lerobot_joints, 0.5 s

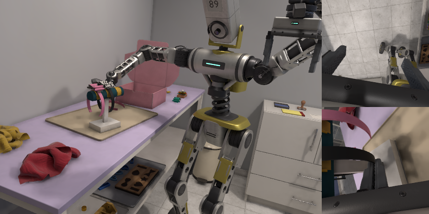R joints 93 98 -122 99 -27 30 -36, 416 -423 102, 65 49 -57, 2 -77 -64, 2. L joints -15 131 31 80 128 -105 12, 393 395 441, 0 0 -100, 0 -100 0, 110. Torso joints 419. Base. Camera 1151 606 498, -72 -63 -29, -67 74 9
{"right_j1.pos": 93.2, "right_j2.pos": 97.8, "right_j3.pos": -122.0, "right_j4.pos": 99.2, "right_j5.pos": -27.3, "right_j6.pos": 29.7, "right_j7.pos": -35.6, "right_grip.pos": 2, "left_j1.pos": -15.2, "left_j2.pos": 131.2, "left_j3.pos": 31.0, "left_j4.pos": 80.3, "left_j5.pos": 128.4, "left_j6.pos": -104.7, "left_j7.pos": 12.4, "left_grip.pos": 100, "t1.pos": 418.9, "forward.pos": 0.0, "left.pos": 0.0, "turn_left.pos": 0.0}

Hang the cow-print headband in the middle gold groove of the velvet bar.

{"right_j1.pos": 93.1, "right_j2.pos": 97.1, "right_j3.pos": -123.4, "right_j4.pos": 99.6, "right_j5.pos": -25.2, "right_j6.pos": 28.1, "right_j7.pos": -37.8, "right_grip.pos": 17, "left_j1.pos": -15.2, "left_j2.pos": 131.2, "left_j3.pos": 31.0, "left_j4.pos": 80.2, "left_j5.pos": 128.4, "left_j6.pos": -104.7, "left_j7.pos": 12.4, "left_grip.pos": 100, "t1.pos": 418.9, "forward.pos": 0.0, "left.pos": 0.1, "turn_left.pos": 0.0}
